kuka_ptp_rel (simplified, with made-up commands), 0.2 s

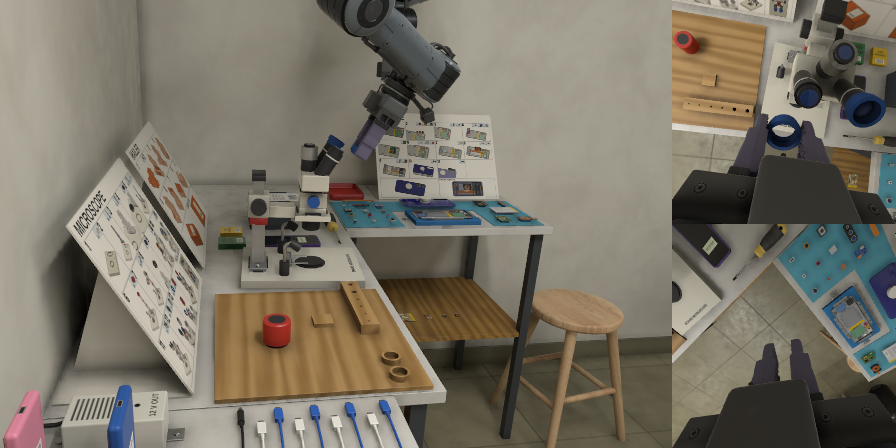R joints 27 61 -60 115 -74 -36 132, 300 -300 336, 0 0 -100, 0 -100 0, 17. L joints 36 11 -120 96 71 -100 72, 279 32 288, 44 22 -87, 46 -89 0, 36. Torso joints 768. Base. Camera -65 1187 515, 30 -90 -31, -94 -33 5

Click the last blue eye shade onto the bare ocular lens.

L: PTP_REL {A1 0.36, A2 0.96, A3 4.18, A4 0.09, A5 -4.45, A6 0.41, A7 -0.96}
L: GRIP(26.2)
